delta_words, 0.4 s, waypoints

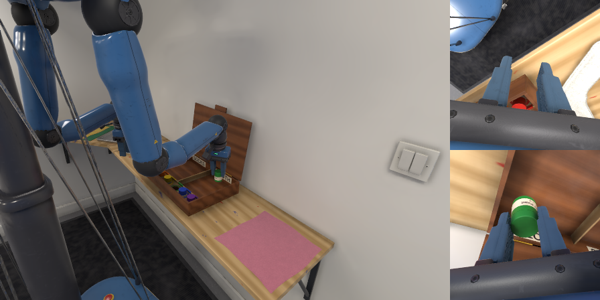R -4 505 907, 5 99 12, -95 1 30, 33. L -458 501 1061, 0 100 0, 8 0 100, 34. Base. Camera 627, 2 40 91, 100 -5 0

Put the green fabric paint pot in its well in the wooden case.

R left 161 down 7 away 8 tipaway 1 cw 27 close 8 L right 0 B500500500
